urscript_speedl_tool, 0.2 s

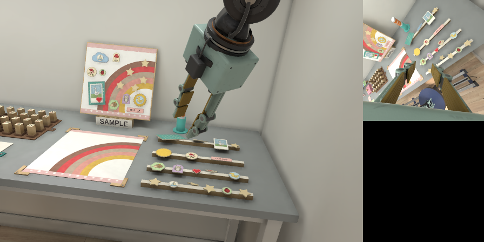R 35 242 580, -21 87 45, 54 49 -69, 58. Camera 464, 3 39 92, 100 -8 0

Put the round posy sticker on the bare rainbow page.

speedl(in_tool([-0.006, 0.042, 0.076, 0.00, 0.00, 0.00]), a=5)
rq_move(170)
